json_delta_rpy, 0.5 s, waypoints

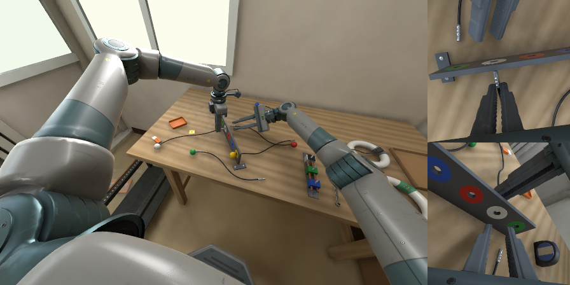R 727 169 58, -13 86 -49, 61 46 64, 25. L 667 246 56, 0 0 -100, -80 -60 0, 8. Camera 131 34 556, 63 28 -73, 40 -92 0

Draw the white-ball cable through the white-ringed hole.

{"right": {"position": {"x": -17.0, "y": 22.2, "z": -10.5}}, "left": {"position": {"x": 10.0, "y": -13.7, "z": 0.5}, "grip": 0.00}}
